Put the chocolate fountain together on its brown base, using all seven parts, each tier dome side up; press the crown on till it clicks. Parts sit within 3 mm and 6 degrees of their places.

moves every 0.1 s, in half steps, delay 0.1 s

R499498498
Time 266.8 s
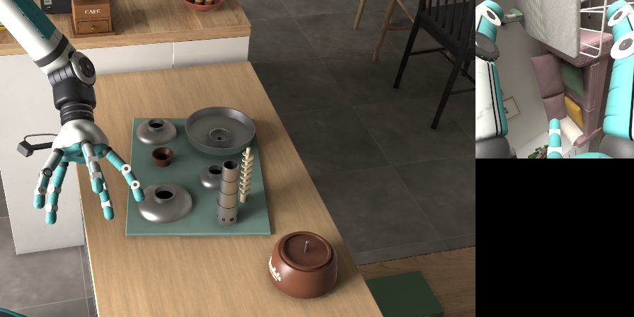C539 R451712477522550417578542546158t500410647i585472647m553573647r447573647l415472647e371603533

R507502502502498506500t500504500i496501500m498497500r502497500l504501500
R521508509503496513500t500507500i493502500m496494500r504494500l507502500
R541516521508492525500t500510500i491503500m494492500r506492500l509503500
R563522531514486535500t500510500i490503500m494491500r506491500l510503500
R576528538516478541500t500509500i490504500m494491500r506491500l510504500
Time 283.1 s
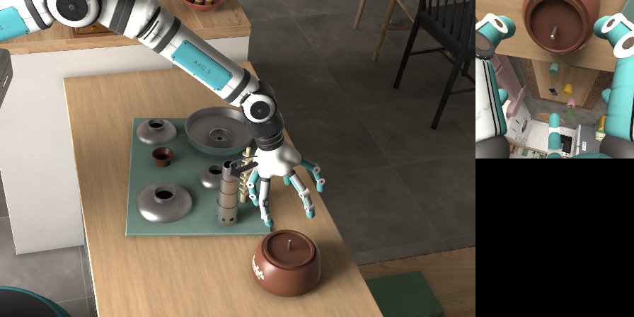C539 R547755541534593488556490582130t500426647i569478647m543558647r458558647l431478647e437646551

R468454587499480511500t500506500i490503500m494491500r507492500l510503500
R465472592499478511500t500507500i490503500m494491500r507492500l510503500
R463484596499478511500t500508500i490503500m493491500r507491500l510503500
R463494599501478510500t500508500i490503500m493491500r506491500l510503500
R466502599501478510500t500508500i489504500m493491500r506491500l511504500
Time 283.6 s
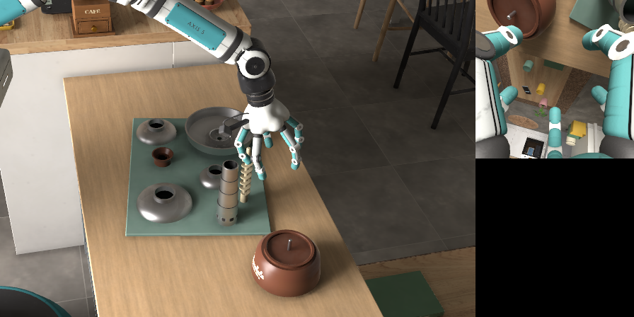C539 R538748567527596493539496592102t500436647i555482647m533545647r467546647l445482647e432639562

R464512598499478511500t500509500i489504500m494491500r506491500l511504500
R464516598501478510500t500508500i495502500m497496500r503496500l505502500
R463520596501478510500t500509500i495502500m497496500r503496500l505501500
R465522595501478510500t500510500
R465522595501478510500t500505499
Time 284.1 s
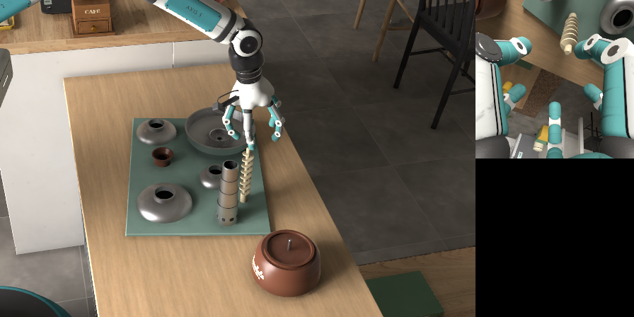C539 R529753594518598497520499598080t500449647i545486647m527537647r472538647l455485647e432641573

R465524595501478510500t500505499
R465526595501478510500
R466528594499478508500t500502500
R465530592499478508500
R465534592501478510500
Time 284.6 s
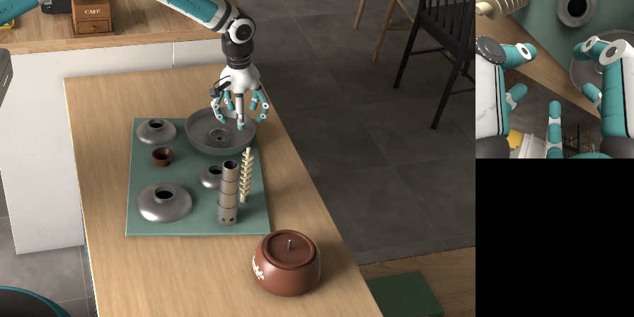C539 R520761620510600499499501600075t500454646i544486647m527537647r473537647l456485647e432649585

R466538591501478510500
R468544587501478510500
R469554581501482507500
R471562574500486506500
R476572559501490504500
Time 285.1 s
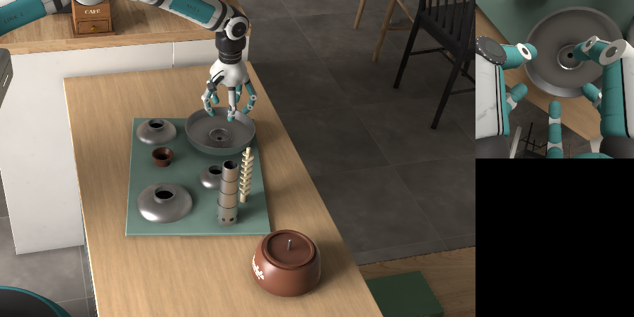C539 R513775644501600499481501598075t500454646i544486647m527537647r473537647l456485647e433666598

R482578544501494502500
R490566522
R495544507
R499520498
hold
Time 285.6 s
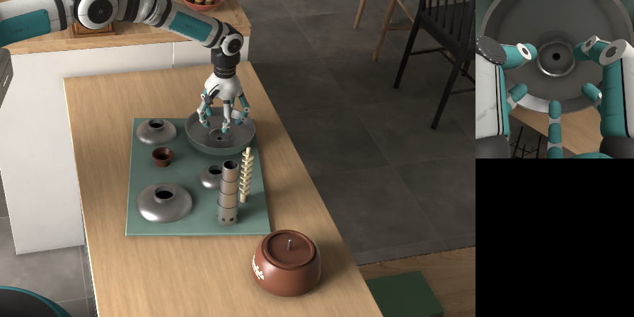C539 R510790651500600499479501598075t500454646i544486647m527537647r473537647l456485647e434680602

hold
hold
R496510495
R496524495
R496538495501498502500
R496544498
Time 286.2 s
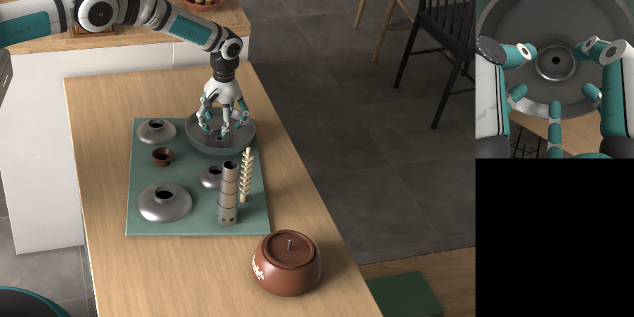C539 R510794650500600500478500598075t500454646i544486647m527537647r473537647l456485647e434684602

R495542497500500500500
R496530498
R497514497
hold
hold
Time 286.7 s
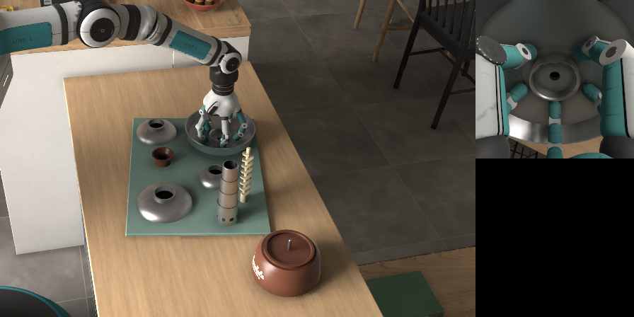C539 R510803650500600500478500598075t500454646i544486647m527537647r473537647l457486647e434691602

Rl500500499
Rt500501500i497501499m498498499r501498499l502501499
Rt500505501i494502500m496495500r503495500l506502500
Rt500508500i491503499m495492499r505492499l509503500
Rt500510500i495501500m497496500r504495500l509503500
Rt500505500i495501500m497496500r503496500l505502500
Rt500502500i498500500m499500500r501499500l501500500
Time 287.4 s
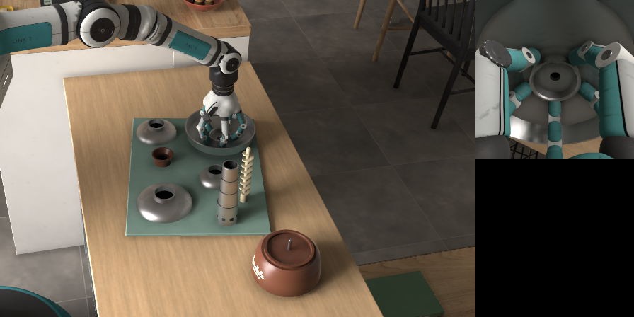C539 R510803650500600500478500598060t500463647i537488647m523531647r477531646l465488647e434691602

Rt500507497i488504496m493490496r507491496l511504496
Rt500515494i478507491m486481491r513482491l521507491
R499494498t500518492i474509488m484477488r516479488l526508488
R499480498i476508489m485479489r514480490l524508489
R500460494t500516493r514481490
R505436481500502500500t500515494i477507490m486480490l523508490
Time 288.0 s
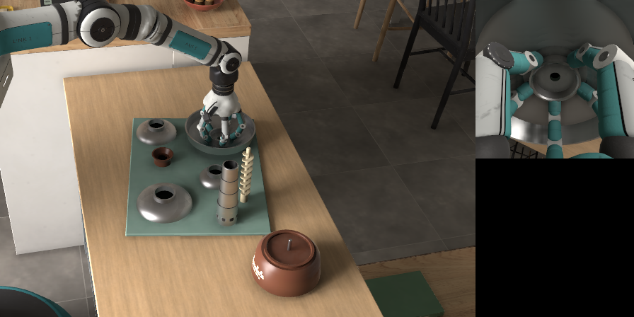C539 R510801650500600500478500598056t500465646i534489646m521529646r479529646l467489646e434687602

R510418465500506500500i478507490
R517412452500512500500
R521414444500516500500r513482491
R522416440500518500500m486481490l522507490
R523416437500520500500
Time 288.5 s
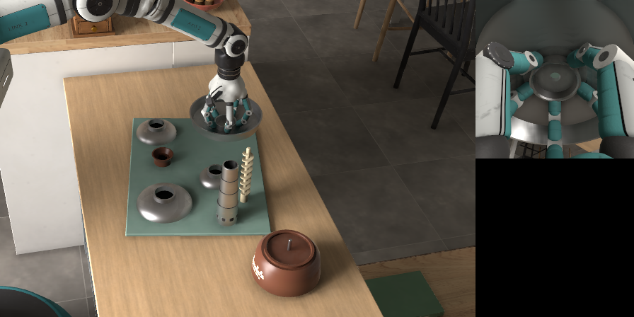C539 R514780639500600500487500599056t500465646i534489646m521529646r479529646l467489646e435667594

R524420433500520500500
R527426430500518500500
R529432426498518501500
R530440420498520501500
R533448415500520500500
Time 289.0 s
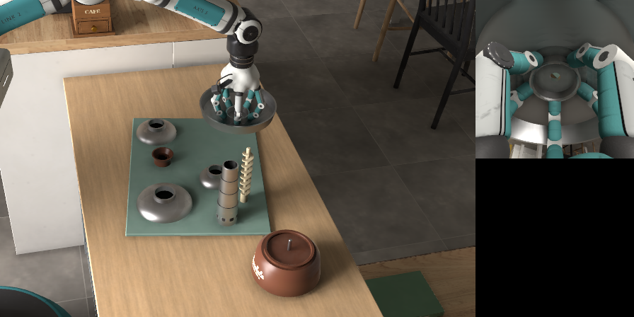C539 R522761620500600500506500600056t500465646i534489646m521529646r479529646l467489646e436655584

R532456411500518500500
R535464408500518500500
R535472408500518500500
R534482409500514500500
R532486416500510500500
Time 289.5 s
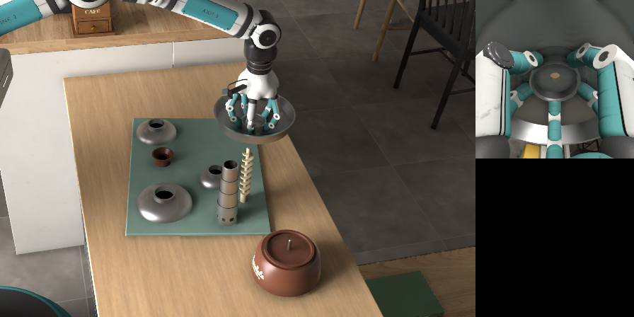C539 R531752596500600500523500597056t500465646i534489646m521529646r479529646l467489646e438653572

R524492435
R515494456
R506496476
hold
hold
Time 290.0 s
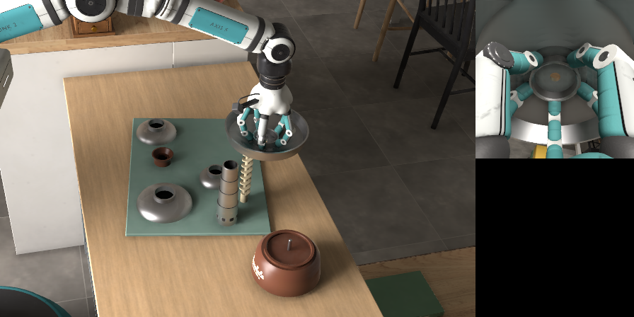C539 R536751584500600500526500597056t500465646i534489646m521529646r479529646l467489646e440656567

hold
Rm487480490 B501496500
B503485500
B507471500
B510458500
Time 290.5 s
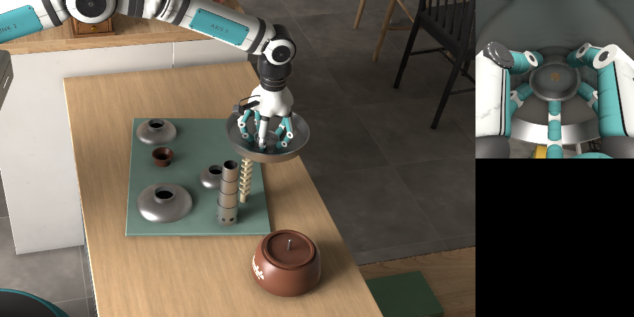C539 R537751578500600500526500597056t500465646i534489646m521529646r479529646l467489646e442656561

B512448500
B513444500
B512447500
B510454499
B508466499
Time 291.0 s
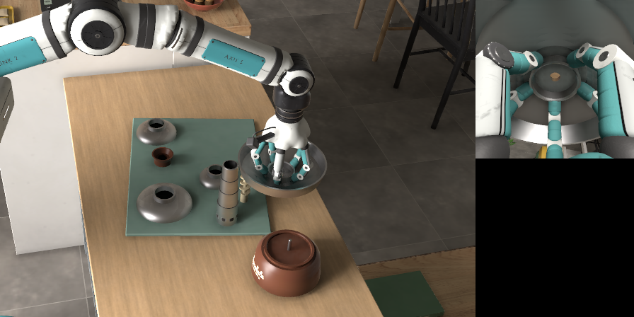C539 R545752549500600500526500597056t500465646i534489646m521529646r479529646l467489646e449656534

B505480500
hold
hold
hold
hold
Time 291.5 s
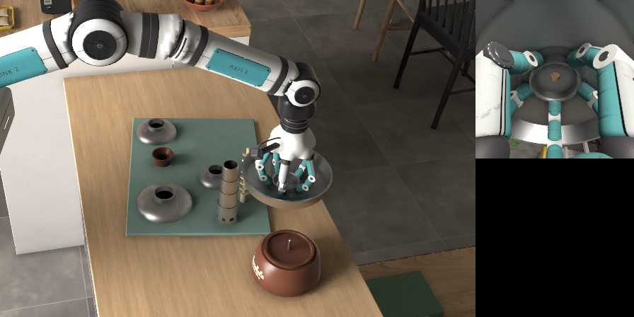C539 R546751546500600500526500597056t500465646i534489646m521529646r479529646l467489646e450655529

R499496493500502500500
hold
hold
hold
R503496482
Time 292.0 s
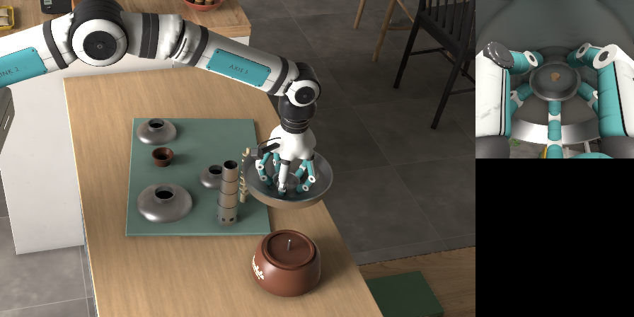C539 R546751545500600500527500596056t500465646i534489646m521529646r479529646l467489646e451656529

R510502463
R519516445
R522532440
R519554451
R510570471
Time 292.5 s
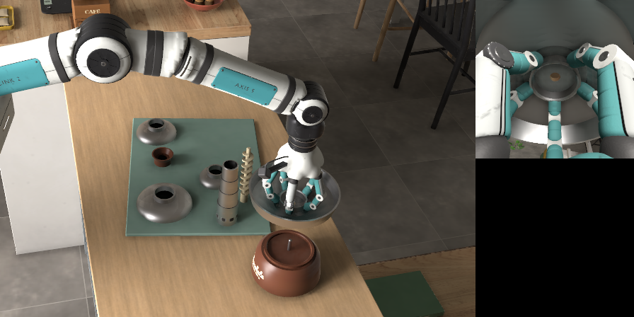C539 R551759532499600500527500596056t500465646i534489646m521529646r479529646l467489646e454665523

R501578489
R499576496
R499564498
R497544500
R496520498
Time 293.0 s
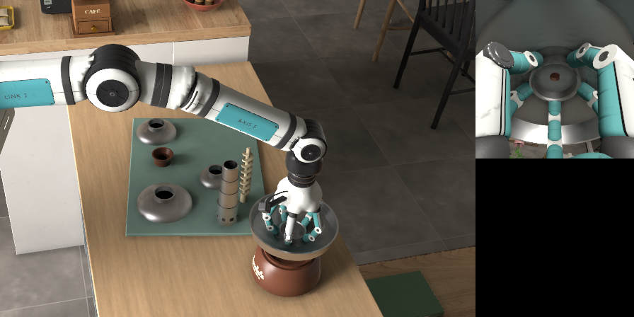C539 R552778531499600500527500596056t500465646i534489646m521529646r479529646l467489646e457677523

hold
hold
hold
R502502499502500499500
R503510500
R502516499
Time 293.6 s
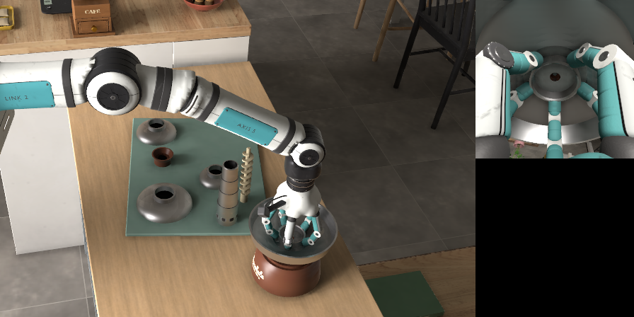C539 R552780531500600500527500596056t500465646i534489646m521529646r479529646l467489646e457680523

R499516498
R499514498
R499514498
R499512498i478509489r512482491l523507489
R499510498
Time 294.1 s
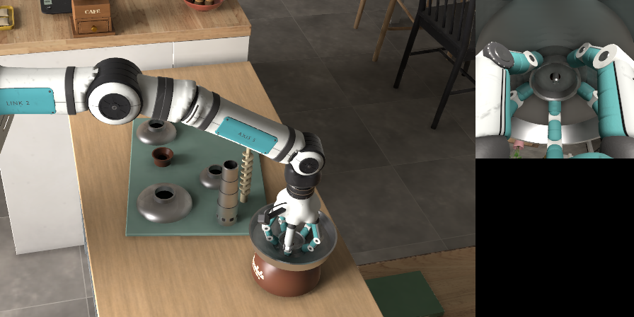C539 R552785531500600500527500596056t500464646i534489646m522529646r479529646l467489646e458684523

R499506498
Rt500516494i475510489m484479489r512482492
Rt500517493i474510487m483479488r512481491l523508489
Rt500518493i473510487
hold
R496498498l523508490
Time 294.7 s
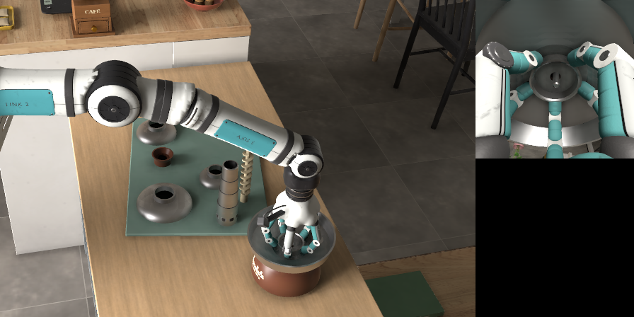C539 R552786531501600501527499596055t500464646i535488646m522528646r480528645l468489645e458685523

R496496498
R496496498
R495498497
R495502497
R495506497t500517493i475510487m484479488r512481491l523507489
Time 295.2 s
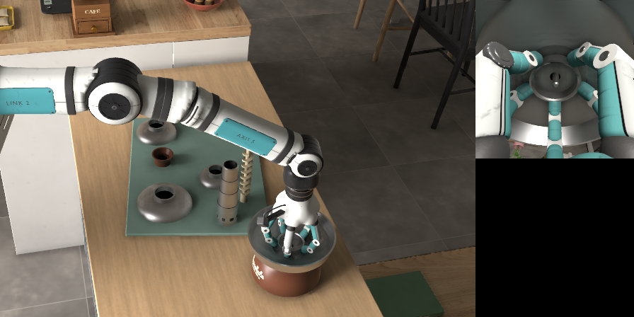C539 R552786531501600501526499596055t500464646i535488646m522529646r480528645l467489645e458683523

hold
R496504498i475510488r511482492l523507490
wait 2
R496496498
R496488498
R497486497
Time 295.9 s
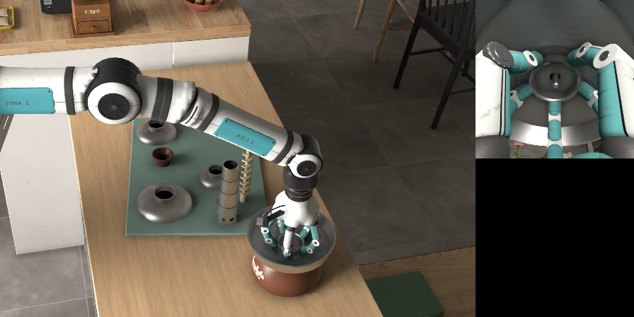C539 R552785531501600501526499596055t500464646i535489646m521529646r479528645l467488646e458683523

R496486498m486479488r513481491
hold
hold
Rt500516494i476508489m487479489r514482491l524508489
hold
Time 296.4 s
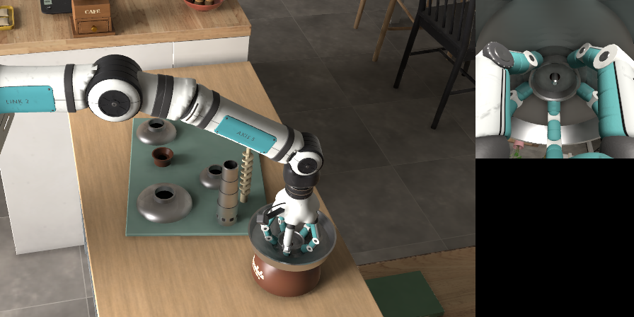C539 R552784531500600500527500596055t500464646i534489646m521529646r478528646l467488646e458682523

hold
R497498497499500498500
R497500500
R497502500
R497504500
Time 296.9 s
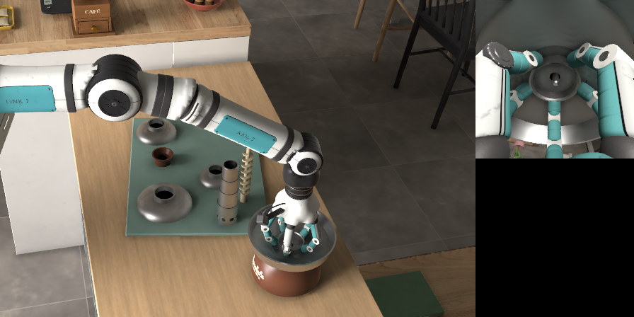C539 R552785531501600500527500596055t500464646i534489646m521529646r479528646l467488646e458682523

R497506497
R497506497
Ri476508489r512483492l523508490
hold
hold
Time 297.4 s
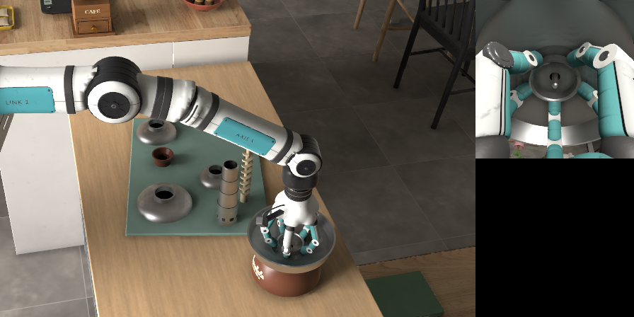C539 R552786531501600500527500596055t500464646i534488646m521528646r479528646l467488646e458683523

R496500498
R495498497
R493498495
R493498495
R495498497
hold
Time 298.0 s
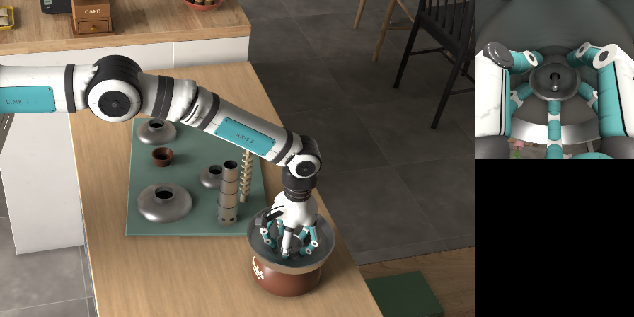C539 R551786531501600500527500596055t500464646i534488646m521529646r479528646l466489646e458682523

R497498497i477508489m487480490
R499500498
hold
hold
Rt500512496i483506493m490485493r509487494l518505493
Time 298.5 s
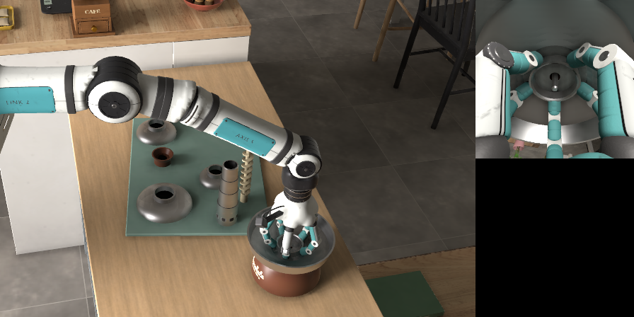C539 R551786531501600500527500596055t500464646i534489646m521529646r479528646l466489646e458683523

R497500497t500504498i494502498m496495498r503495498l506502498
Rt500499500i500500501m500500501r500501500l499500500
Ri501500500m500501500
Rt500499500r500501500
Rt500499500i500500499m500500499r499500500l499500500
Rt500497500i502499500m502502500r498502500l497499500
Rt500493500i507498500m504505500r495506500l492497500
Ri508497500m505507500r495507500l491497500
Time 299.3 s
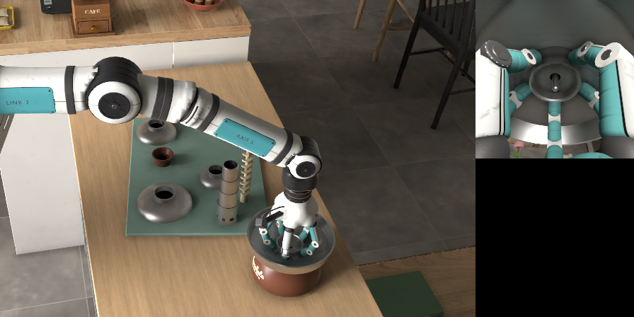C539 R551787531501600500527500596062t500461646i537488646m523532646r477531646l463488646e458683523

Ri509497500m505507500r497505500l494498500
Rt500496501i505498500m502503500
Rt500497501i503499501
R497498500t500497501m500500501
R496486498t500496501
R496470498i501500501
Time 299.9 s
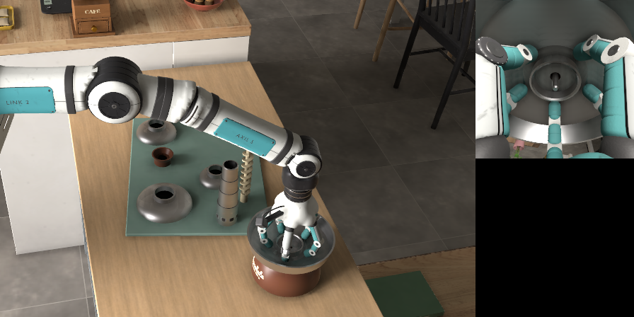C539 R552786531501600500527500596075t500455647i544485646m527537646r473537646l457485646e458682523

R497448497t500499500i499501500
R496436498t500502500
R499440498i498501500
R499458498
R499478498i499500500
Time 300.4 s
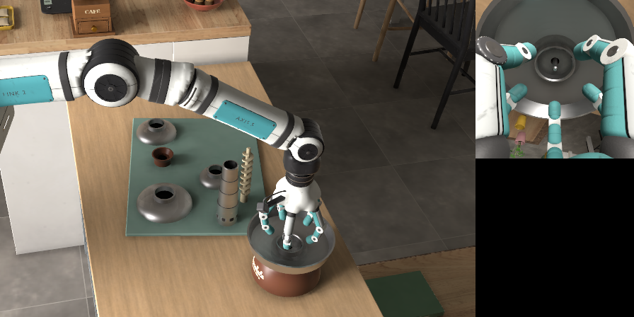C539 R551773531501600500527500596076t500454647i544486647m527537647r473537646l457485646e456672523

hold
hold
hold
Rt500493501i510497502m503505501r496505502l490497503
Rt500479504i529491502m512516504r489516504l472491503
Rt500464502i548484496m519527502r480529502l447483493
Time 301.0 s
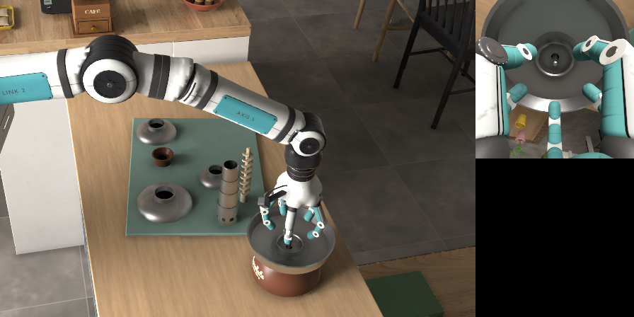C539 R552772531501600500527500596081t500451648i547485648m528539647r471539647l452484648e456671523

Rt500463498i553483486m520527499r479530499l447483486
Rt500477496i543486481m515521496r485520497l461488484
Rt500488497m509513497r491512497
Rt500494498i513496490r496505498l488496491
Rt500496499i506498495m502503499l492497493
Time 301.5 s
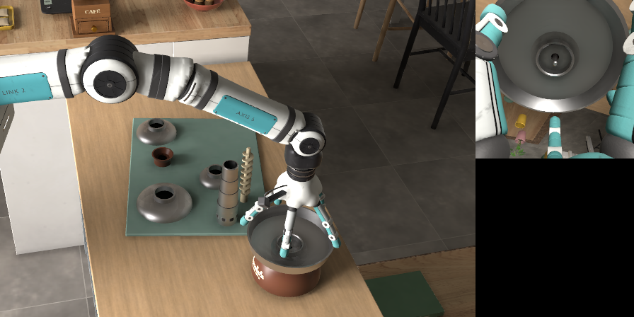C539 R552772531501600500527500596158t500411647i608465633m552572647r448571647l394466635e456671523

Rt500499500
R496494498t500506501m499498500r501499500
R496480501t500510500m497496500r503496500
R491462508499502498500t500512500m495493500r505493500
R479444528496506495500t500510500m494492500r506492500
